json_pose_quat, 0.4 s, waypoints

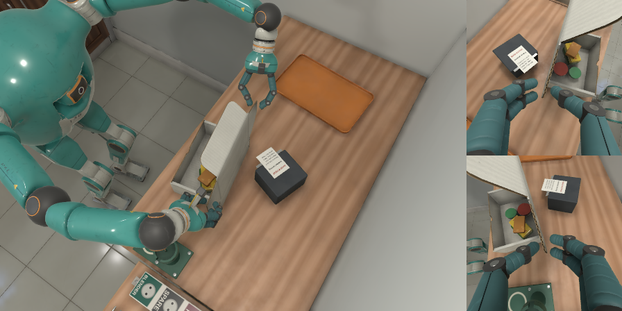R 702 -183 1001, 13 59 -80, 97 -24 -2, 15, tips 0 -16 144, 12 16 145, -12 16 145. L 701 156 1003, 14 -59 -80, -97 -25 2, 19, tips 0 18 145, 12 -18 146, -12 -17 147. Base. Camera 889 -422 1904, -18 39 -90, 92 40 -1
{"right": {"position": [0.702, -0.183, 1.001], "rotation": [0.206, -0.748, -0.582, -0.243], "gripper": 0.015, "thumb": [0.000, -0.016, 0.144], "index": [0.012, 0.016, 0.145], "middle": [-0.012, 0.016, 0.145]}, "left": {"position": [0.701, 0.156, 1.003], "rotation": [0.202, 0.750, -0.580, 0.246], "gripper": 0.019, "thumb": [0.000, 0.018, 0.145], "index": [0.012, -0.018, 0.146], "middle": [-0.012, -0.017, 0.147]}, "base": [0.000, 0.000, 0.000]}

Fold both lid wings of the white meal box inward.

{"right": {"position": [0.701, -0.171, 0.985], "rotation": [0.207, -0.749, -0.581, -0.243], "gripper": 0.012, "thumb": [0.000, -0.017, 0.146], "index": [0.012, 0.016, 0.147], "middle": [-0.012, 0.016, 0.147]}, "left": {"position": [0.700, 0.146, 0.987], "rotation": [0.202, 0.753, -0.576, 0.244], "gripper": 0.005, "thumb": [0.000, 0.013, 0.144], "index": [0.012, -0.014, 0.145], "middle": [-0.012, -0.013, 0.145]}}
